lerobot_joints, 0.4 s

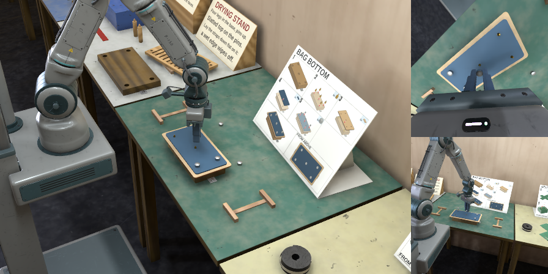R joints 18 23 -9 126 6 32 2, 414 -173 93, 0 0 -100, 56 83 0, 14. Torso joints 508. Base. Camera -190 -1349 1090, 38 70 -60, 88 -48 0
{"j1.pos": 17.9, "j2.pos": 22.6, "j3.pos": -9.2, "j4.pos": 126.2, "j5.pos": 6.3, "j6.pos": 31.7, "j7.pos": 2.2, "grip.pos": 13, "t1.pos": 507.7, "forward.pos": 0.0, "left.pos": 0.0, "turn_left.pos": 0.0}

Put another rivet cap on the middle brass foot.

{"j1.pos": 17.7, "j2.pos": 22.4, "j3.pos": -9.2, "j4.pos": 126.3, "j5.pos": 6.3, "j6.pos": 31.8, "j7.pos": 2.4, "grip.pos": 0, "t1.pos": 507.7, "forward.pos": 0.0, "left.pos": 0.0, "turn_left.pos": 0.0}
